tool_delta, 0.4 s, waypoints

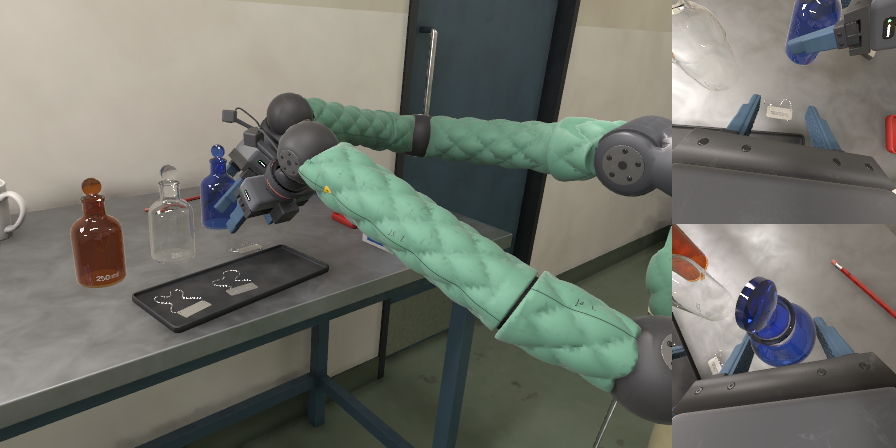R -211 322 968, -63 73 -26, -38 0 92, 79. L -127 319 845, -47 71 53, 75 0 66, 63. Camera 376, 2 35 94, 100 -5 0

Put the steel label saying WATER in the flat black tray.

R500499501500500500488 L487499522499499501500
